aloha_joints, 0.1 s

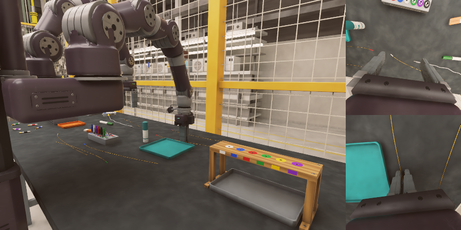R joints -13 67 15 66 0 32 94, 527 -77 12, -1 0 -100, 99 16 -1, 10. L joints 8 32 22 97 0 29 -8, 455 244 158, 0 0 -100, 0 100 0, 94. Torso joints 778. Base. Camera -174 -625 295, 74 65 -19, 66 -75 -1
[0.139, 0.562, 0.381, 1.685, 0.001, 0.514, -0.140, 1.00, -0.235, 1.176, 0.263, 1.152, -0.002, 0.558, 1.649, 0.11, 0.778, 0.000, 0.000, 0.000]

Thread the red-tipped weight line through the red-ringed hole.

[0.139, 0.562, 0.380, 1.685, 0.000, 0.515, -0.140, 1.00, -0.236, 1.178, 0.263, 1.150, -0.002, 0.558, 1.650, 0.08, 0.778, 0.000, 0.000, 0.000]
